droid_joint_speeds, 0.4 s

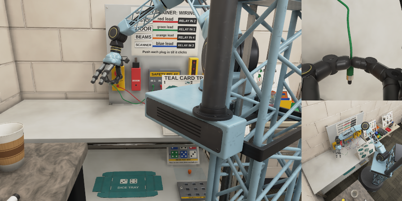R joints 32 54 50 91 -27 57 -88, 757 71 187, -12 26 -96, -32 90 28, 0, tips 0 -14 158, 30 104 172, 0 8 160, -30 105 172. Torso joints 582. Camera -358 591 474, 77 -56 -30, -58 -81 1

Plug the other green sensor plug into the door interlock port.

[0.47, -0.18, -0.26, 0.50, 0.97, -0.77, -0.30, 1.00, 0.000, 0.005, -0.003, 0.000, -0.009, 0.005, 0.000, -0.009, -0.010, 0.000, -0.012, 0.005, -0.002]
